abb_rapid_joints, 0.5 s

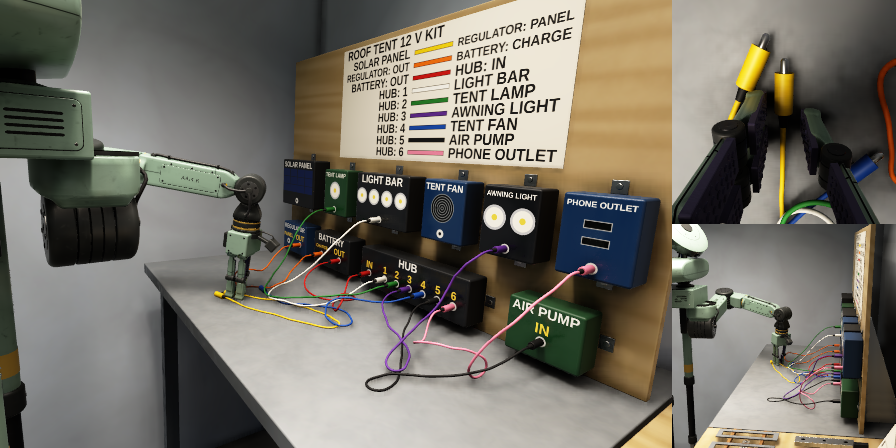R joints -94 103 92 124 -98 -87 -161, 546 229 21, -8 9 -99, 75 66 0, 24. Torso joints 617. Base. Camera 171 -673 350, 58 80 -16, 81 -58 5
MoveAbsJ [-93.8,103.0,92.2,124.2,-97.6,-87.4,-160.6], vmax, fine, tool0;
g_MoveTo 23.7;
Set_torso [617.4];
Set_base [0.0,0.0,0.0];

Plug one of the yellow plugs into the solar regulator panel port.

MoveAbsJ [-94.4,103.1,92.3,124.3,-97.5,-87.4,-160.0], vmax, fine, tool0;
Set_base [-0.1,-0.2,0.0];
